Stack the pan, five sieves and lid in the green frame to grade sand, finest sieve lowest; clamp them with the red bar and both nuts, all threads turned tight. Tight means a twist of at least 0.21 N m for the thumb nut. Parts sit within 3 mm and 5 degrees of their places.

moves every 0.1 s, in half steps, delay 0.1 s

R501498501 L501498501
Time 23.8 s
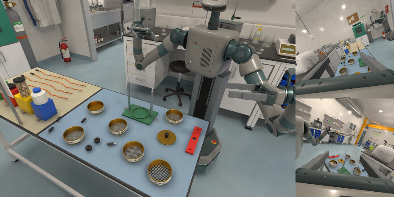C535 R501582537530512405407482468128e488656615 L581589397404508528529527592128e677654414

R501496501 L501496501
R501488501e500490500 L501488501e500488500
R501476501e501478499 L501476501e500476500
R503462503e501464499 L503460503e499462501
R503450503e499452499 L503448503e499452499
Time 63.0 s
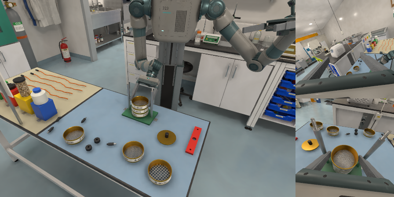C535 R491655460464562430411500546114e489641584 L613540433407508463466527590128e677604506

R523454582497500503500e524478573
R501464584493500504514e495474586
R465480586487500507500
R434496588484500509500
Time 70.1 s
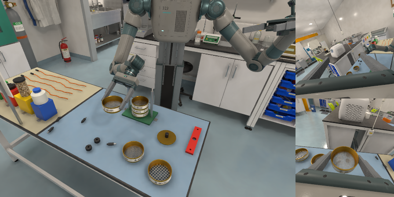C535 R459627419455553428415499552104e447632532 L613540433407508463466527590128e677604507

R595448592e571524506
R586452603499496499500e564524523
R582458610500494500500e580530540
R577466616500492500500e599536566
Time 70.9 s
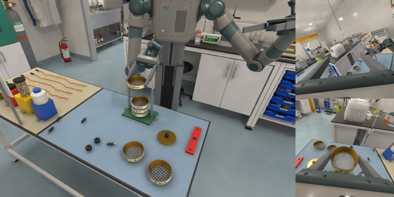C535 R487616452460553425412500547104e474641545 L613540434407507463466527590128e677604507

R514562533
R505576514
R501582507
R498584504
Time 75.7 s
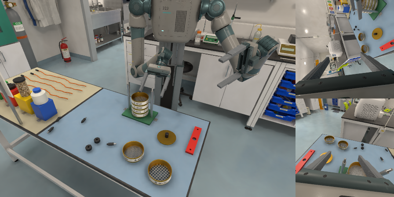C535 R505628442468556424407499538113e484642548 L575582410417534457532594514128e655617497

R396510425520512490500 L403600475422540430500
R378518444522516488500e465480432 L405596476421544429500
R369526461526516487500e460480445 L407596479421548429500
R365532469527518486460e457480450 L412592484422550430500
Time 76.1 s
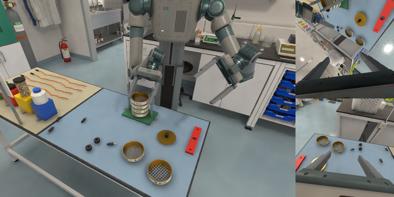C535 R489630429467567433410500544113e480639533 L559599405423547457563570465128e651617491

R367536473529516484460e451476447 L416588485424552432500
R369540473532514482460e449472444 L417586487424554432500
R378544471535508479471e448466434 L420582487426558432500
R390548466538504476500e448458426 L421580488426560432500
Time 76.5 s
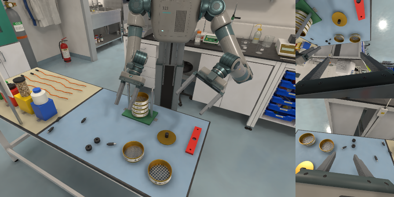C535 R467637423469580449414500551058e472635524 L545614402431557456563518425128e646615485

R408552462539502475500e457452418 L425576490428560433500
R425552460541504473500 L427572491428562433500
R439554463538510473500 L431568493429564435500
R450554467536516475500 L431566493429564435500
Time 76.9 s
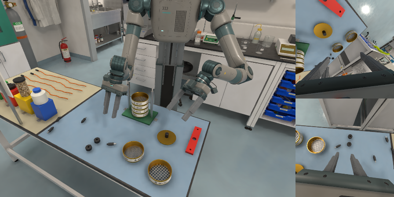C535 R452646416481593470415500553048e465628512 L532627399439564453530464412128e641611477

R454556471532524476500 L434564493430566436500
R456556473528530477500 L435560494432566435500
R452558468524532478500 L438558495432568435500
R449556462521530481500 L438556495433568436500
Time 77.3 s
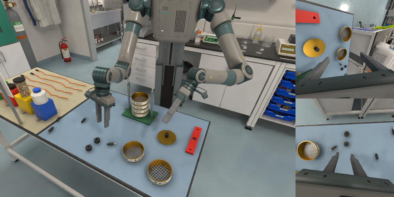C535 R444656411492599490423500564048e462619498 L521638398445567449478430432128e634607469

R453546464515522486500 L438554495433568436500
R462532470509514492500 L441552495433568436500
R477518481 L441550498433568436500
L442548496433568436500
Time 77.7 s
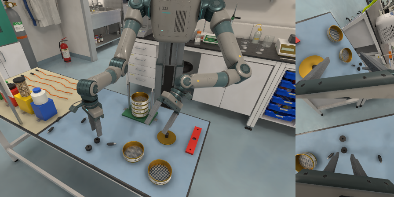C535 R436664405500600500432500573048e458608488 L510648396449566444432430479128e626602462

L443548498435568435500
L445546496435568435500
L448544496437566438500
L451538497442562442500
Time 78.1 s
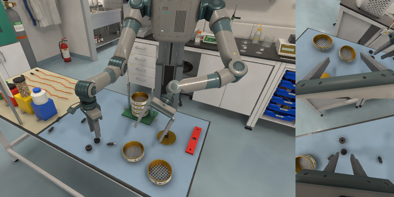C535 R436664404500600500432500573048e457606486 L501656395450562439413462532128e616596456

L462530497452550454500
L473520500466536466500
L487512501480520481500
hold
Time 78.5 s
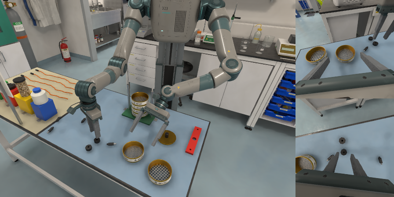C535 R435664404500600500432500573048e457606487 L494661394449559437421497561128e607592452

hold
L501498501
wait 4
R504496502 L503496503
hold
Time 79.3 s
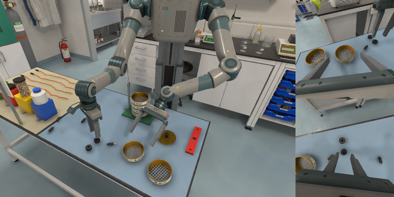C535 R435664404500600500432500573048e457606487 L494662394449559437422500563128e606591452

L503496503
hold
hold
R494476503
R487454504
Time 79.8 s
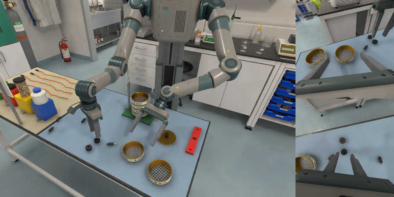C535 R436664404500600500432500573048e457606486 L494662394449559437422500563128e606591452

R472424502e484474482
R460406501e477462478
R449394498
R442388496500498500500 L500498500
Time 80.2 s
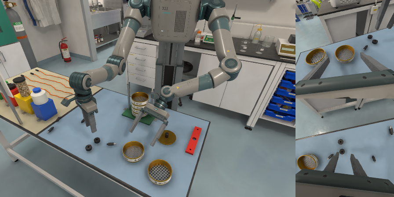C535 R431652404500600499432500573048e455604485 L494661394449559437422500563128e606591452

R438386495 L492508491
R439388493500500500500 L484518480
R452404498 L480524475
R465422500499502501500 L481522477
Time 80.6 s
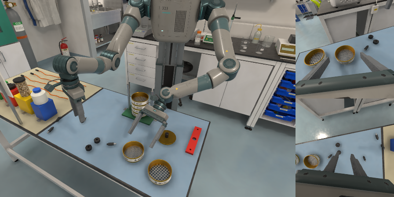C535 R421634402500600499432500573048e448594481 L492663392449559437422500563128e604591452

R474436502e456460500 L484518480
R480442505e433456510 L487514482
R483438508499500501500e411446519 L484516482
R489432515500500500500e401436526 L484518480
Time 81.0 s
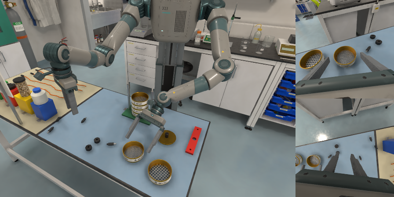C535 R416623402499600499432500573048e440587480 L489667388449559437422500563128e599593453

R493424522e400426527 L480522478
R495416527503500497500e407414523 L480522475
R492408529e416406521 L480522475
R489410526503502494500e431408517 L484518480
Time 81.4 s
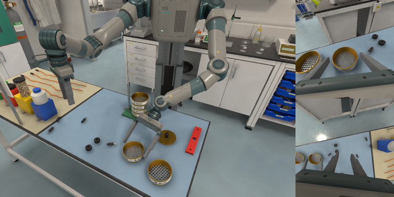C535 R414611405498600499432499573048e424577485 L485671384449559437422500563128e592594454

R485424519e451420509 L492510488
R488448514e470442506 L499504496
R493470507
hold
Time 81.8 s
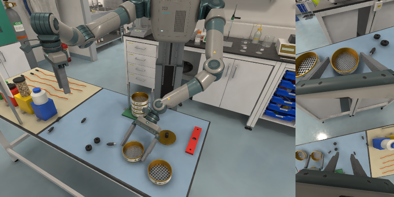C535 R411600408499600500433500574048e414564487 L484673382449559437422500563128e588594455

hold
L501496501500500500460
L501496501500500500460
L501496501500500500460
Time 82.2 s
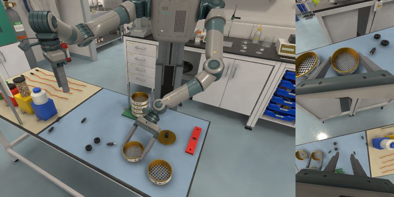C535 R411599408500600500433500574048e413562488 L483673382449559437422500563104e587594455

L503496503500500500490
L503496503500500500490
L503496503500500500490
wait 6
R506498503
hold
hold
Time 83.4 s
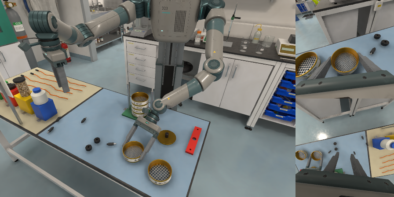C535 R411599408500600500433500574048e413562488 L483673382449559437422500563104e587594455

R504496504
hold
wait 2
L503474503
L503446506
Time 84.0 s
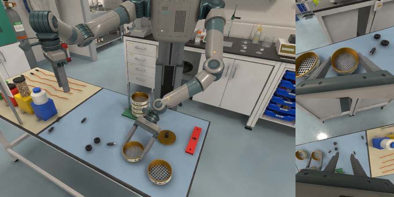C535 R411599408500600500433500574048e413562488 L483673382449559437422500563104e587594455

L502410517
L504388534
L505378555
L504376572
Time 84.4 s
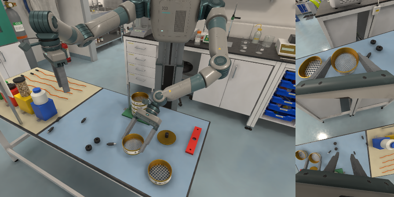C535 R411599408500600500433500574048e413562488 L484659385450559437422500563104e592588451

L503382586
L503388595
L501396602500498500500
L498400608500496500500
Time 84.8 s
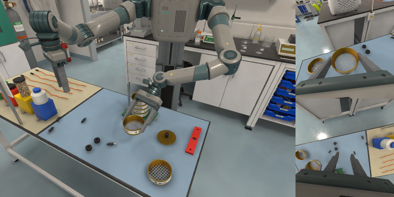C535 R411599408500600500433500574048e413562488 L484640399450559437422500563104e600580446

L495406613
L492408616
L492412619
L493418623499498501500e462494500
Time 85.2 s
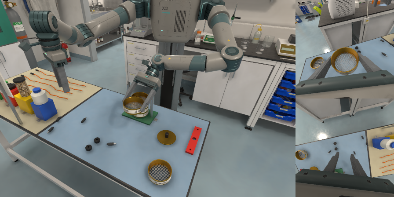C535 R411599408500600500433500574048e413562488 L483625417451559436421500561104e599575444

L503430628499494501500
L514442631500490500500
L527458633500486500500
L534476632500484500500
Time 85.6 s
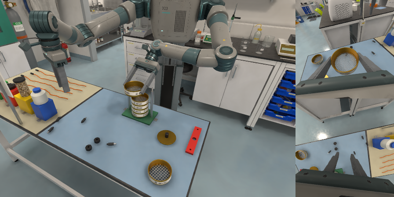C535 R411599408500600500433500574048e413562488 L483614437453559434419500559104e592575444

L536502616500484500500
L533528592500486500500
R504498502 L524554559500490500500
L514572533
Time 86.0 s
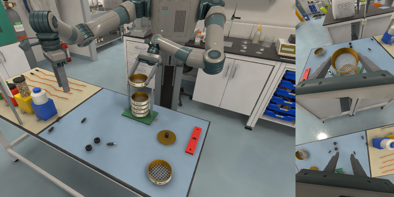C535 R411599408500600500433500574048e413562488 L488615455458559431415500552104e583581449

L508582514500496500500
L504584507
L504576504
L503560503
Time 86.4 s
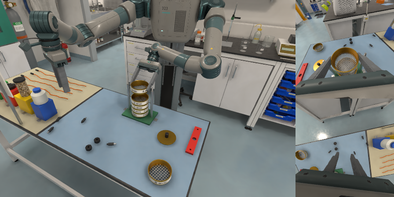C535 R411599408500600500433500574048e413562488 L489629458460559430413500550104e582589453

L503536503
hold
hold
hold
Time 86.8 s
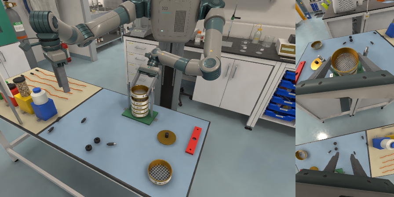C535 R411599408500600500433500574048e413562488 L489635458460559430413500550104e584593455

hold
L500506503
L500514503
L500520503
L503520503
L503520503
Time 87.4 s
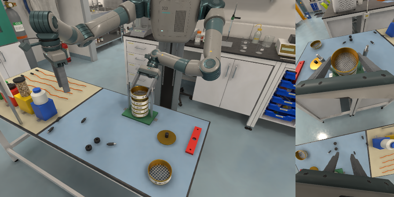C535 R411599408500600500433500574048e413562488 L489637458460559430413500550104e584594455

L503520503
L503514503
hold
hold
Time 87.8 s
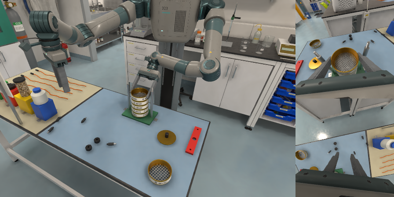C535 R411599408500600500433500574048e413562488 L489640458460559430413500550104e584595456

hold
L503504503500500500510
L503504503500500500509
hold
hold
